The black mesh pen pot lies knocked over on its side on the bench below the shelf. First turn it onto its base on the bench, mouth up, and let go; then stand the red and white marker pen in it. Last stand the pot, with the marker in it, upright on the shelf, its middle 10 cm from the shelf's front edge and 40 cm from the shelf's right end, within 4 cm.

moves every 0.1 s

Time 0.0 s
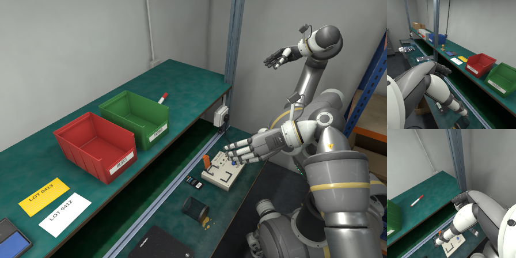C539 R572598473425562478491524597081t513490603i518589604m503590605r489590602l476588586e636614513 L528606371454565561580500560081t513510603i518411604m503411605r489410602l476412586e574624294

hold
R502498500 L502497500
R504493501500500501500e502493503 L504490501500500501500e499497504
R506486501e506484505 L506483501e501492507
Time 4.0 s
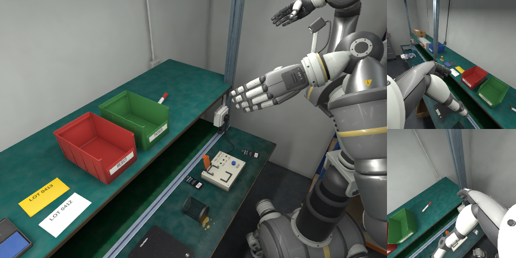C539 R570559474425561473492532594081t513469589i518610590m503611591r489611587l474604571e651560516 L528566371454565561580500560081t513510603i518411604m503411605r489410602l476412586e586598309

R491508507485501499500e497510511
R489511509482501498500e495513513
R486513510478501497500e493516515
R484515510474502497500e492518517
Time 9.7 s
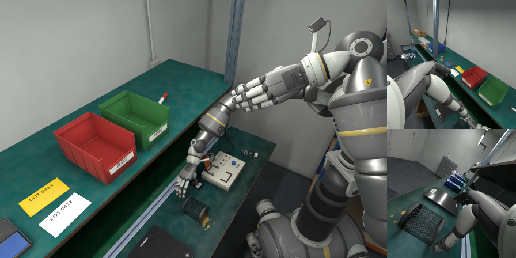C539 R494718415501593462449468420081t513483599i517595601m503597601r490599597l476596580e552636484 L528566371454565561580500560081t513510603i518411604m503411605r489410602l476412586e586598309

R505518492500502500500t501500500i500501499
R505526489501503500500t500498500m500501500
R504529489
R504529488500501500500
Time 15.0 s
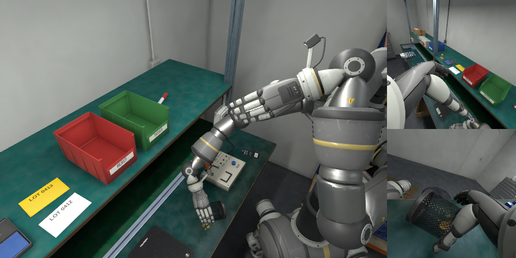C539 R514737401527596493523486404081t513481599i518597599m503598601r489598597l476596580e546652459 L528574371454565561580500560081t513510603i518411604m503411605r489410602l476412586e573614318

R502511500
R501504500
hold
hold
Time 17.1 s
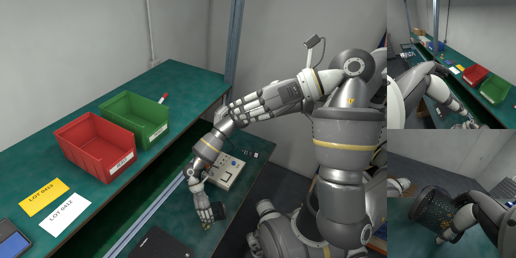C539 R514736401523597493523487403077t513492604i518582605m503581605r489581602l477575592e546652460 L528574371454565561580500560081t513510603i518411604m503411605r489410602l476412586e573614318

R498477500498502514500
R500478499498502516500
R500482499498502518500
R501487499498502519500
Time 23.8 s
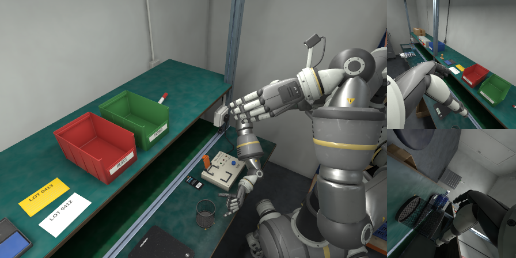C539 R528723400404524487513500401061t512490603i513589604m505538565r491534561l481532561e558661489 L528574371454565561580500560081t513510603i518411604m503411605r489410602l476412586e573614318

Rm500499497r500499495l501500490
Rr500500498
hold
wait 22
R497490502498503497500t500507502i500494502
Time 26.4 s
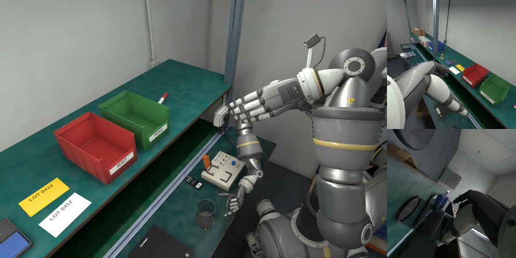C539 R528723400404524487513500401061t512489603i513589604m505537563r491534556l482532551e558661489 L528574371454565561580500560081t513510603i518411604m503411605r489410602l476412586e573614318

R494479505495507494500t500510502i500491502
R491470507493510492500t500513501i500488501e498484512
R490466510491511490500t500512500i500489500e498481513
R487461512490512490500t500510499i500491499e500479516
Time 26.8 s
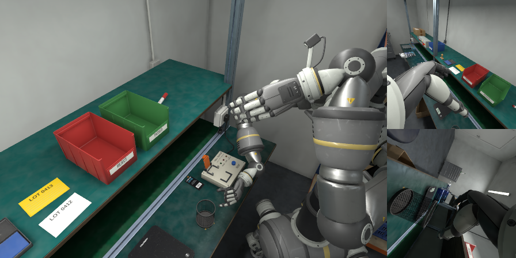C539 R525712404406535497499489401041t512503605i513575606m505537563r491534556l482532551e557655494 L529573371454565561580500560081t513510603i518411604m503411605r489410602l476412586e574614318

R486461515490513490500t500509500i500491500e502480518
R485460518490513491500i500495500e503479519
R485460520490513491500t500501500i500499500e505478520
R483459523490513491500t500504500i500496500m500500499r500500499l500500499e507477520
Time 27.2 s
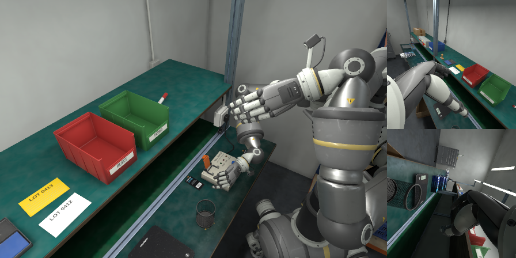C539 R519695411413548508478476405029t512511605i513568605m505537563r491534556l482532551e559646502 L528574371454565561580500560081t513510603i518411604m503411605r489410602l476412586e574614318

R483459525490514492500t500499500i500499500m500500499e508476520
R482459527490514492500t501500500m500501500e509476520
R481459528490514492500t500505499i500495499m500500499e511476519
R480460530491514493500t500501500i500499500m500500501e512477519
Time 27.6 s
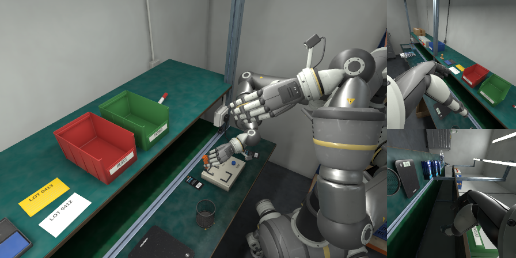C539 R512680421421559516459468415028t513511604i513567605m505537562r491534555l482533550e563635511 L528574371454565561580500560081t513510603i518411604m503411605r489410602l476412586e574614318

R480460532491514493500t500503500i500496500e514477519
R479462534491515493500t500499500i500502500m500500501e514479517
R478463535491515494500e514481514
R477465535491515494500t500499500e513483513
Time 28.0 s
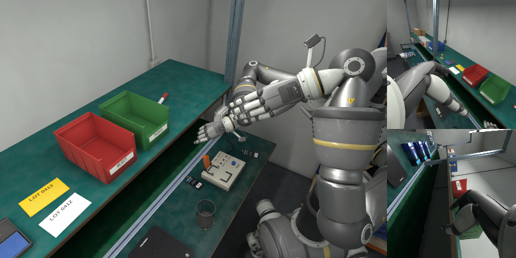C539 R503662437433571523436462433025t513514604i513565605m505537563r491534555l482533550e569626519 L528573371454565561580500560081t513510603i518411604m503411605r489410602l476412586e574614318

R477466536492515493500
R476467537493516493500
R475469538493516494500
R474471539493516494500
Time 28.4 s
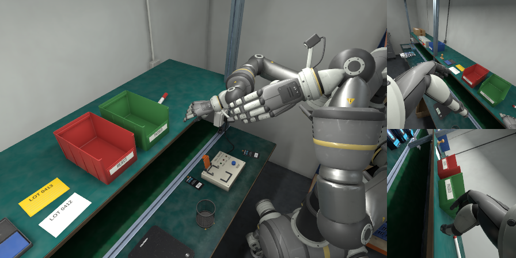C539 R493648453447580528419463454026t513513604i513566605m505537563r491534555l482533550e572621522 L528574371454565561580500560081t513510603i518411604m503411605r489410602l476412586e574614318

R473474539494516494500
R472477538494516493500e496489496
R471480537494517493500e492488492
R470484536495517493500e490489490
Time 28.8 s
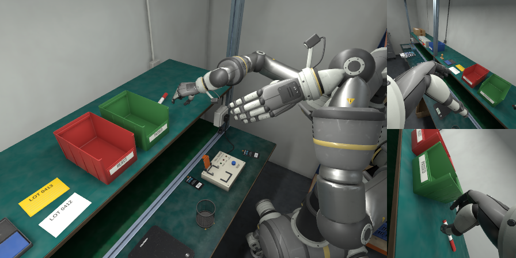C539 R481638470463587531408469479026t513513604i513566605m505537563r491534555l482533550e571616521 L528574371454565561580500560081t513510603i518411604m503411605r489410602l476412586e574614318

R470489534496516492500
R470495532497516492500
R469499529498516491500
R469505525498516491500
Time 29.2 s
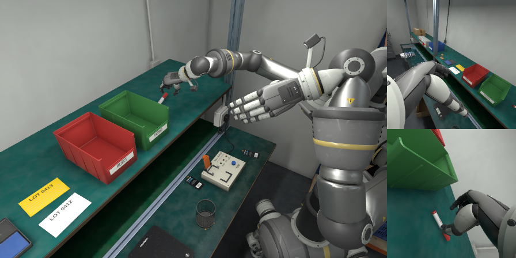C539 R470635482480592533402478500026t513513604i513566605m505537563r491534555l482533550e564613513 L528574371454565561580500560081t513510603i518411604m503411605r489410602l476412586e574614318

R469510521498515491500
R470516517499514490500
R472519513499512491500
R478519508499510493500
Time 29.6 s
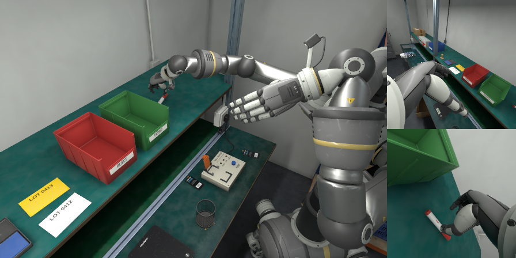C539 R456641491503595532403495524026t513513604i513566605m505537563r491534555l482533550e552613496 L528574371454565561580500560081t513510603i518411604m503411605r489410602l476412586e574614318

R485515504500507495500
R492508502501503497500
hold
R500500500500500500500
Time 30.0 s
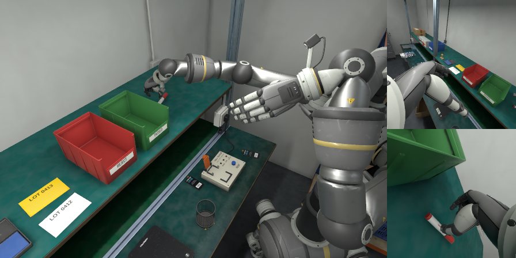C539 R452645492510594532404500530026t513513604i513566605m505537563r491534555l482533550e547614486 L528574371454565561580500560081t513510603i518411604m503411605r489410602l476412586e574614318

hold
R500501500
R501507500499500501500
R502514500498501501500
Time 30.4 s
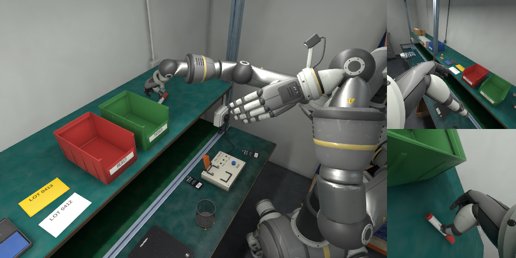C539 R453646492510595531404500530026t513513604i513566605m505537563r491534555l482533550e548614487 L528574371454565561580500560081t513510603i518411604m503411605r489410602l476412586e574614318

R503520501498501501500
R502522501498500501500
R501519501
R501515501e501503504
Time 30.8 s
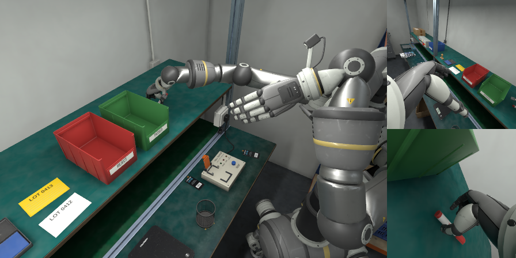C539 R454655492509595528405500530026t513513604i513566605m505537563r491534555l482533550e549619491 L528574371454565561580500560081t513510603i518411604m503411605r489410602l476412586e574614318

R501509501
hold
hold
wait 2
R500501500
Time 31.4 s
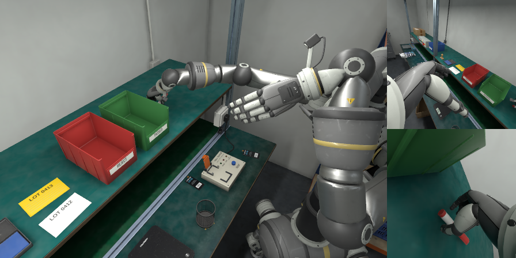C539 R454657493509595528405500530026t513513604i513566605m505537563r491534555l482533550e549619492 L528574371454565561580500560081t513510603i518411604m503411605r489410602l476412586e574614318

R500503500
R500503500
R500503500
R500503500
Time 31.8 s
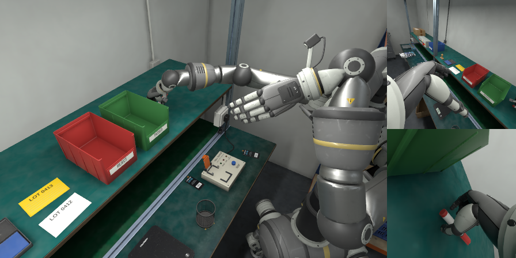C539 R454658493509595528405500530026t513513604i513566605m505537563r491534555l482533550e549619492 L528574371454565561580500560081t513510603i518411604m503411605r489410602l476412586e574614318

R500503500
R500503500
R500503500
R500503500
R500504500
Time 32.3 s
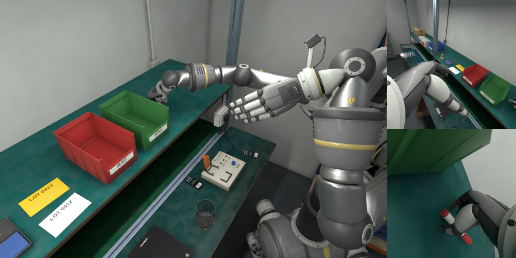C539 R454659492509595528405500530026t512513604i512566605m505537563r491534555l482533550e549620492 L529573371454565561580500560081t513510603i518411604m503411605r489410602l476412586e574614318

hold
R500500500i500500501
hold
hold
R500501501
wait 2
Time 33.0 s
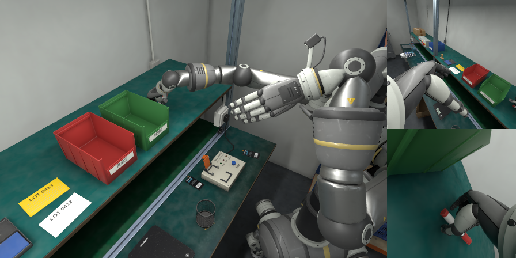C539 R454659493509595528405500530026t512513604i512565606m505537563r491534555l482533550e549620492 L529573371454565561580500560081t513510603i518411604m503411605r489410602l476412586e574614318

R500500500t500502500i500497499
Rt500505500i500494499
hold
Rt500504500i500496500
Rt500504500i500496500
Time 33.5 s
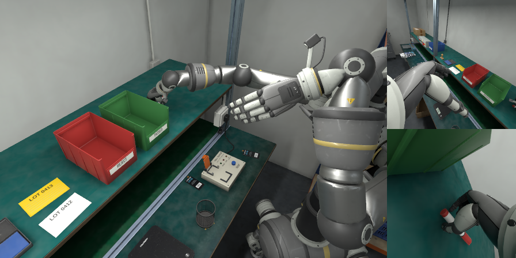C539 R454659493509595528405500530018t513518604i513560605m505537563r491534555l482533550e549620492 L528574371454565561580500560081t513510603i518411604m503411605r489410602l476412586e574614318

Rt500504500i500496500
Rt500504500i500496500
Rt500504500i500496500
Rt500504500i500496500
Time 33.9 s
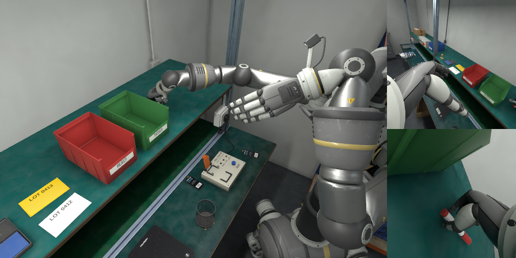C539 R454659493509595528405500530011t513522604i513555605m505537563r491534555l482533550e549620492 L528573371454565561580500560081t513510603i518411604m503411605r489410602l476412586e574614318

Rt500504500i500496500
Rt500504500i500496500
R500498500t500504500i501496500
R500488500t500501500i500499500
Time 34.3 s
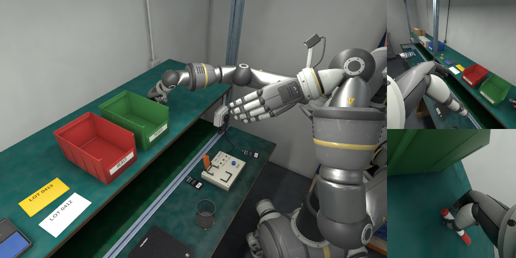C539 R454658493509595529405500530007t513525605i513552606m505537563r491534555l482533550e549619492 L528574371454565561580500560081t513510603i518411604m503411605r489410602l476412586e574614318

R500477500t500505498i500495498m500500499
R500470500t501509497i501491497m500500497r500500498l501501498
R500472500t501512496i502489496
R500483500m500500497r500500498
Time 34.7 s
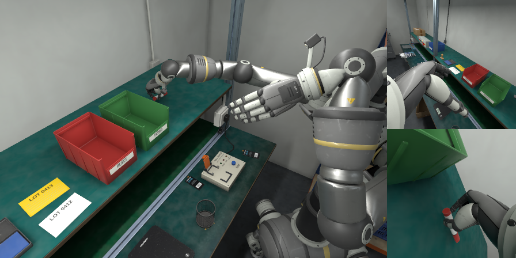C539 R454647493509596528405500530005t513526604i513551605m505537560r491534553l482533548e549615490 L529573371454565561580500560081t513510603i518411604m503411605r489410602l476412586e574614318

R500495500i502489496m500500497r500500498l501500498
Rr500500498
Rm500500497r500500498l500500498
R501498499499501500500
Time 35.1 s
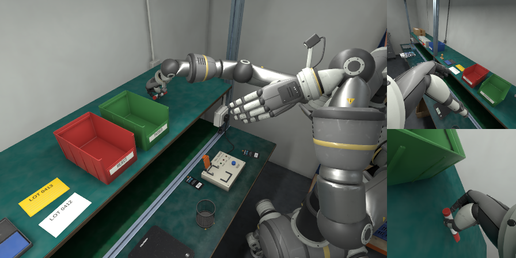C539 R454646493509595528405500530005t513526604i513551605m505537557r491534551l482533546e549614490 L528574371454565561580500560081t513510603i518411604m503411605r489410602l476412586e574614318

R507491492496501499500m500500497r500500498l500500498
R515482484493501498500
R523475477489502498500
R529473471486503497500m500501498r500501498l500501498
